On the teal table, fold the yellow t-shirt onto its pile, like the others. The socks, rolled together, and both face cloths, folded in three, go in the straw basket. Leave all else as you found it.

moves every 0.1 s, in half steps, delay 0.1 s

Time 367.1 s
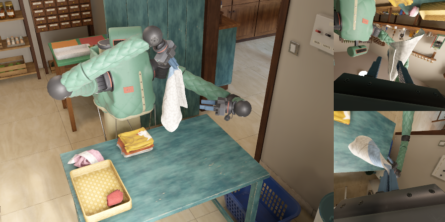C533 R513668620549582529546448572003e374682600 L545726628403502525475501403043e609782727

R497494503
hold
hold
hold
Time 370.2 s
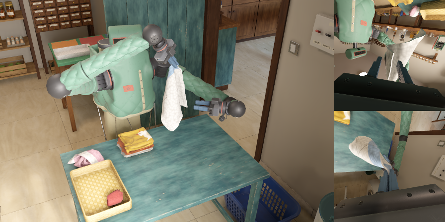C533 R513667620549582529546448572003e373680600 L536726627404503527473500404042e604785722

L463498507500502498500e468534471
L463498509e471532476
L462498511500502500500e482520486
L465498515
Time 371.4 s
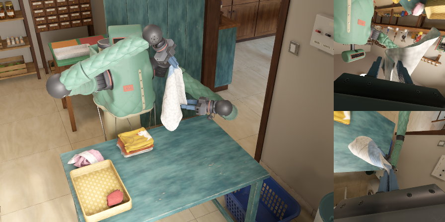C533 R512667620549582529546448572003e373679600 L521727631404504528472500404042e599792718

hold
hold
L500498502
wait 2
L499496502
hold
L499496502500500500486
hold
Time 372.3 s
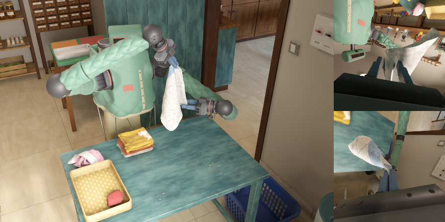C533 R512667620549582529546448572003e373679600 L522727631404504528472500404042e599792718

hold
hold
L497498503500500500486
hold
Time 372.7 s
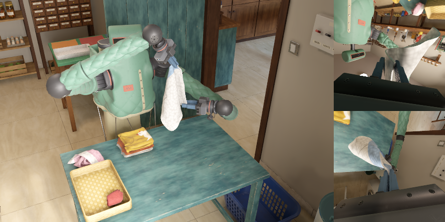C533 R512667620549582529546448572003e373679600 L522727631404504528472500404018e599792718

hold
hold
hold
hold
hold
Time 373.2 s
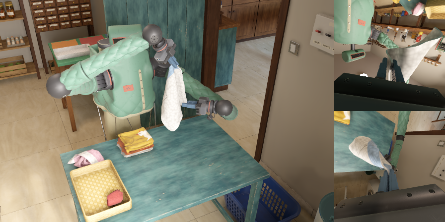C533 R512667620549582529546448572003e373679600 L521727631404504528472500404014e599792718

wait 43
L499496502500500500493
L499496502500500500493
L499498502500500500493
L498498500500500500495
hold
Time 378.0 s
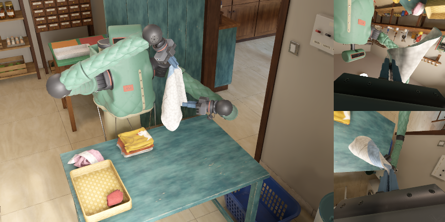C533 R512667620549582529546448572003e373679600 L521727631404504528472500404005e599792718

L499496502
hold
hold
hold
hold
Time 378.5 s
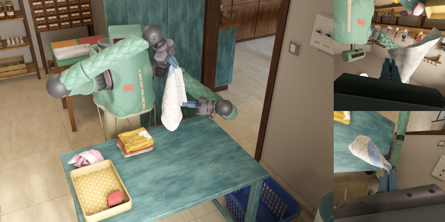C533 R512667620549582529546448572003e373679600 L522727631404504528472500404003e599792718

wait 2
R499500504498500500500 L504498501498500499500
R500502508 L508500500497500495500
R503504512496502501500 L515502501496500493500
R504506516496502499500 L520502499494500491500
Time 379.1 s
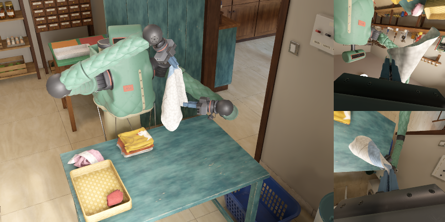C533 R513668621549582528546448572003e373679600 L523727631404505528472499404003e599792718

R505508519494502499500 L526504498491500488500
R505512521492502500500 L530504497490502486500
R510516524490502500500 L536504497490502484500e511468493
R511518528490504500500 L540504496489502482500
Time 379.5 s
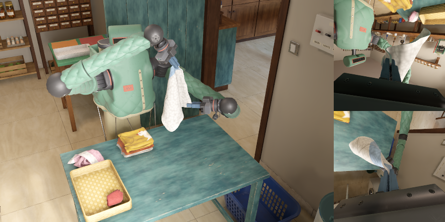C533 R514670624550584523547451574003e373678600 L528728630405514528471497404003e601788718

R514522532490504500500 L546504495487500479500
R514526532487504499500 L548504494486502477500
R514530532487504499500e513494503 L549504496486502477500
R513528530488504501500 L547506497486502477500
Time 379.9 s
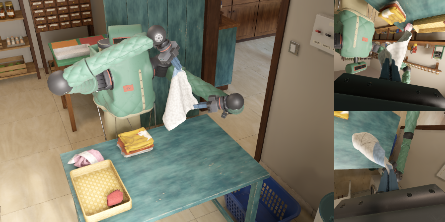C533 R517675630550585515549457576003e375676601 L538730629409530527469493405003e604781719

R516530531488506501500 L547506497484504475500
R518532533487504499500 L546504495484504475500e509460494
R518534531487504499500 L544504495486504477500e517446504
R517536529487504499500 L545502497486504477500e521440509
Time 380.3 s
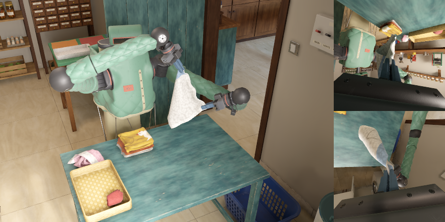C533 R522683637551586505552465578003e378672603 L550732627417550525465488407003e608770720

R517538529487506499500 L543504498486504477500e522436513
R520538530487506499500 L543504498486504475500e520436514
R520540530488504501500 L545504497486504475500e518438516
R519540528489504498500 L543506498486504477500e516440515
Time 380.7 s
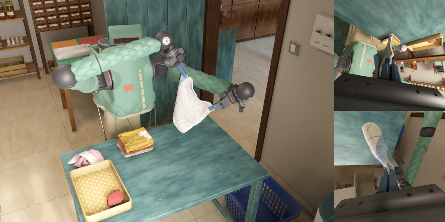C533 R526691642551586496555471578003e381669605 L558733627426563522461486409003e613760724

R521544526489504498500 L541506498488506476500e514438517
R519544526487504499500 L541506498488506476500e512442514
R521546528487506499500e543490506 L541506498487506474500e510446514
R521546528487506499500e545490507 L541508500487506474500e508450515
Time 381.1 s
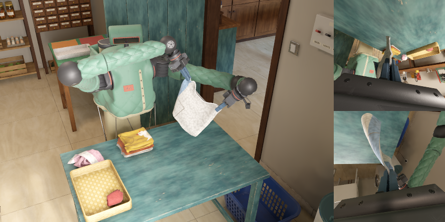C533 R532702648551585487557478579003e389666607 L569735626440578518454485413003e617744730

R524546529487504499500e549488507 L539504499487506474500e506446515
R521550528487504499500 L539510501488506476500e506452517
R523550525487504499500 L537506499488506476500e504454517
R525552525487504499500 L537508499487506474500e504458516
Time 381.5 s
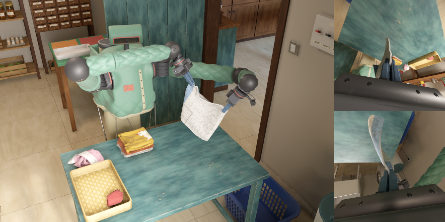C533 R537711653551583478560484579003e395663609 L577737626454587514448486415003e619735735

R527554524487506499500 L537508501489508474500e502454518
R527550524487506499500 L535506502490508476500e501456514
R524558523487504499500 L534510504490506476500e501474514
R526554522487504499500 L533506502490506476500e501490506
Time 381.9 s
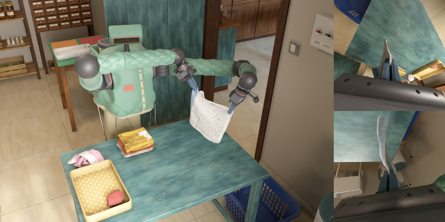C533 R542723658551581469562490578003e406661613 L585740626470595509442490419003e620725740

R526552520489504498500 L530506503492508477500e500500502
R525548519489504498500 L527506502492508477500e500500502
R520544516491504498500 L523506503493506481500e501502504
R518536514492504500500 L517502504494504483500e500500502
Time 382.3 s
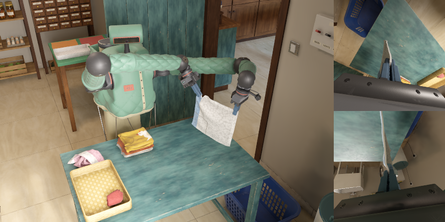C533 R549736663550577461565497576003e421660617 L593742626488599504436495423003e621722744

R515530513494502499500 L514502505495504487500
R513524511496502499500 L511500503497504488500
R508518508496502499500 L509500502498502490500
R503514505 L504498501498502492500
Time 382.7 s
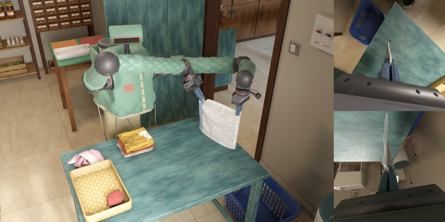C533 R553742665550575457566499575003e427661619 L596743627497600501434498425003e621722746

R500504502
hold
hold
hold
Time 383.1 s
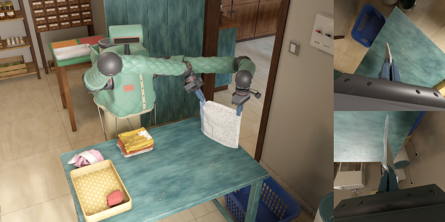C533 R554744665550575456566500575003e430662619 L597744627500600500434500425003e621722747

hold
hold
hold
L496496499
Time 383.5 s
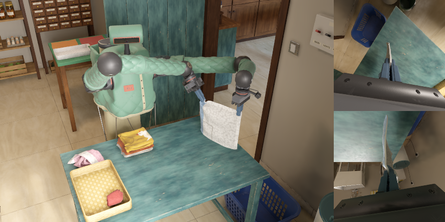C533 R554744665550575456566500575003e430662619 L597744627500600500434500425003e621722747

hold
hold
hold
hold
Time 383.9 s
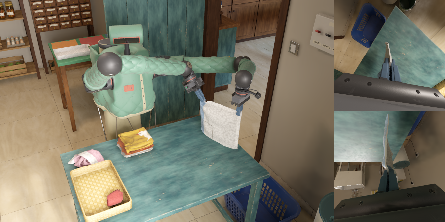C533 R554744665550575456566500575003e430662619 L597744627500600500434500425003e621722746

hold
hold
hold
hold
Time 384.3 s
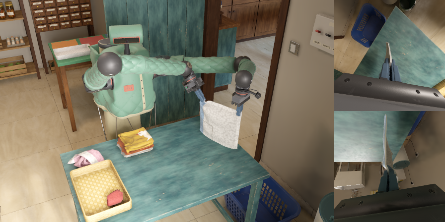C533 R554744665550575456566500575003e430662619 L597744627500600500434500425003e621722746

hold
hold
hold
hold
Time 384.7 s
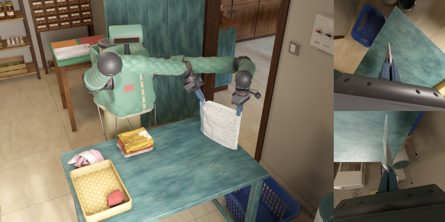C533 R554744665550575456566500575003e430662619 L597744627500600500434500425003e621722746

hold
hold
hold
hold
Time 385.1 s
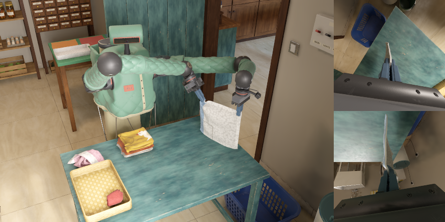C533 R554744665550575456566500575003e430662619 L597744627500600500434500425003e621722746

hold
hold
hold
hold
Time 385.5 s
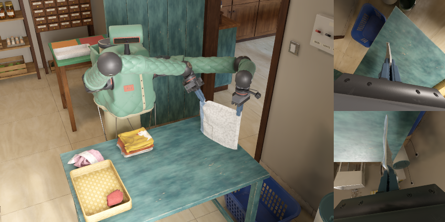C533 R554744665550575456566500575003e430662619 L597744627500600500434500425003e621722746

R496500501 L496500501
R496506501 L496506501
R496512501 L496510501
R496516499 L496514499
R493520498 L495520497
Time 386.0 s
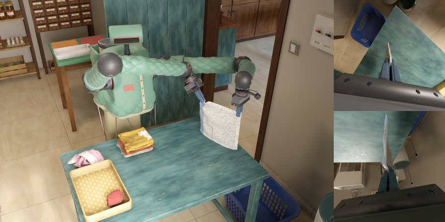C533 R554746665550575456566500575003e430662619 L597745627500600500434500425003e621723746

R491524496 L493524496
R490530494 L490528492
R487534491 L487532491
R485534489 L485534487e496512484
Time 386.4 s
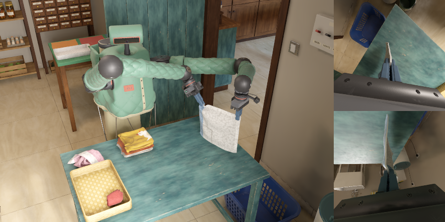C533 R553751664550575456566500575003e431665617 L596751626500600500434500425003e621725746

R482534486e502524483 L482534486e495514481
R479532481 L477530481e493516473
R473532476 L474532478
R469536473 L471534472
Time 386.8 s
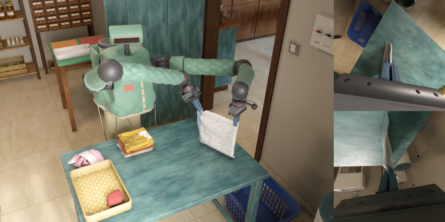C533 R549760660550575456566500575003e428670613 L592759622500600500434500425003e621728742

R468532469 L467534467
R467534467e481526474 L467534467
R468536469 L468534469
R468536469 L468534469
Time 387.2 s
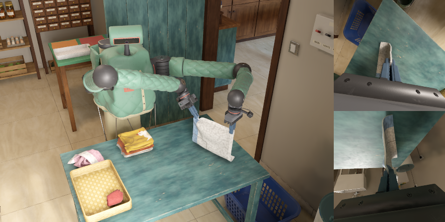C533 R544767654550575456566500575003e424674610 L587767616500600500434500425003e619730737

R468538469 L470538468
R467538467 L469536466
R465538467 L467536467
R465538467 L465538467
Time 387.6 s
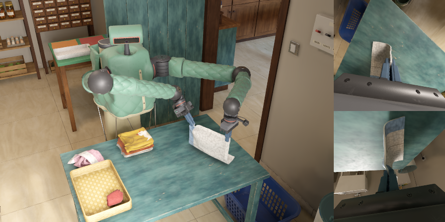C533 R537776646550575456566500575003e417680603 L581776608500600500434500425003e616734728

R465538467 L467538467
R468538469e474532480 L467536467
R468536469e475530481 L468536469
R468536469e472532480 L468536469
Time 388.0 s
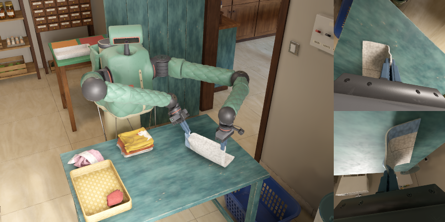C533 R531784640550575456566500575003e412685600 L575783602500600500434500425003e614737722

R468534469 L470534470
R470532470 L470530470
R473528474 L471528474
R478522479 L478522479e479514464
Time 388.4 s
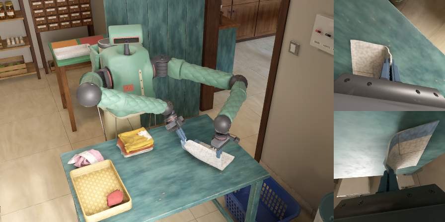C533 R525791633550575456566500575003e406690596 L569791595500600500434500425003e610741715

R482518484 L481516482e483508471
R485512489 L486510487
R488508493 L490508492
hold
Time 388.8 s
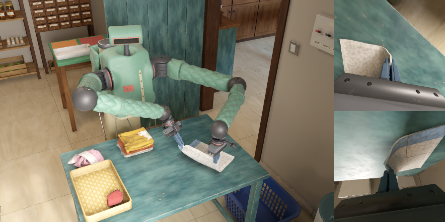C533 R522796629550575456566500575003e401694595 L565796591500600500434500425003e607742710

R496500501
hold
hold
R498498500498500500500 L498498500498500500500
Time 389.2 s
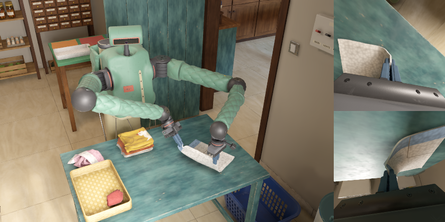C533 R521797629550575456566500575003e400694595 L565796590500600500434500425003e607742710

R499498502497500503500 L499498502497500503500
R499500504493500506500 L499500504495500505500
R501502506492500508500 L502502508491500506500
R504504507490500509500 L507504511490500509500
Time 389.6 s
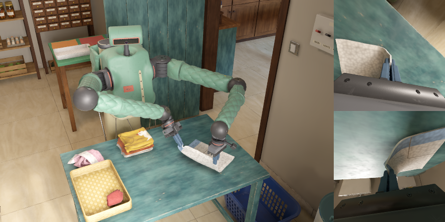C533 R522797629548574453566505575003e404693596 L565797591497600496434495425003e609744713

R504506509488500511500 L509504512488500511500
R507508513486500512500 L509506512486500512500
R510508514485502514500 L510508516484500512500
R513508518483502514500 L513510519483500514500
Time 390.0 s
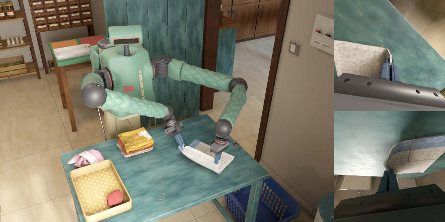C533 R523799631543574447565515574003e412691598 L567799593490599488435485426003e612747719

R515510521481500517500 L518512522481500517500
R516514523481500517500 L518512524481500517500
R516516523481500517500 L518514524481500515500
R515516521483500514500 L516516523483500514500
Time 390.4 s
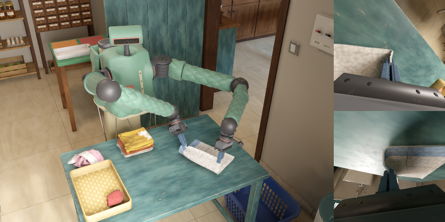C533 R527802635534570438563533571003e428688604 L571802598479595476438468429003e617753731

R515518521484500512500 L515518521485502514500
R515520519486500512500 L515520521487500514500e509530543
R513522519486500512500 L515522521486500512500e508526541
R511524518486500512500 L515522519486500512500
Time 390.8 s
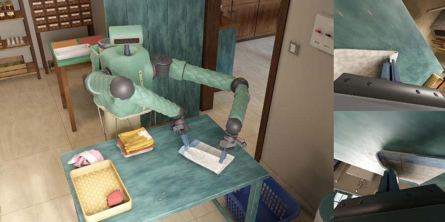C533 R531807639528566430559546567003e444689610 L575806602470589466441455433003e620759743

R510522516490500511500 L511522518488500509500
R507516511494500508500 L507516513491500506500
R502512508495500503500 L504510509495500505500
L500502502
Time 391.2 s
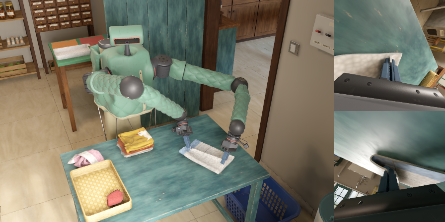C533 R533811642523563426556554563003e454691616 L578811605465584460444446437003e621763751

R498500500498500500500 L498498500
R498496500
hold
hold
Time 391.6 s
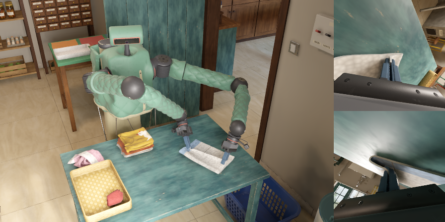C533 R533812642523562425556555563003e456692617 L578812605464584459445446437003e621764752

R495498497
R492498494
R487496491
R485496487 L496496499
R485496487
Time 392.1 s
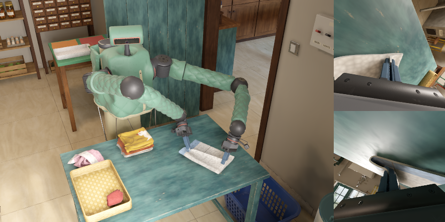C533 R532812641523562425556555563003e454691615 L578812605464584459445446437003e621764752

R485496487 L496496499
R487496491
R490498492500500500510 L498496500500500500510
R493498498500500500506 L498498500500500500506
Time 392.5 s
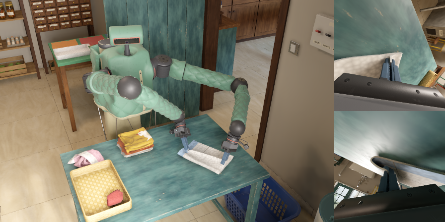C533 R529812638524562425556554563003e451691614 L578812605464584459444446437003e621764752

hold
hold
R498498500500500500497
hold
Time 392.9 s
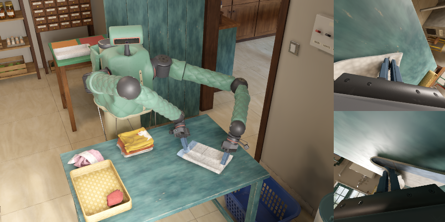C533 R529812638524562425556554563008e451691614 L578812605464584459445446437008e621764752

R498496500500500500505
hold
hold
hold
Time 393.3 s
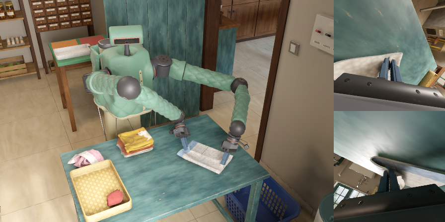C533 R529812638523562425555554563007e451690614 L578812605464584459445446437008e621764752

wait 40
R498498500500500500514 L498496500500500500513
hold
hold
hold
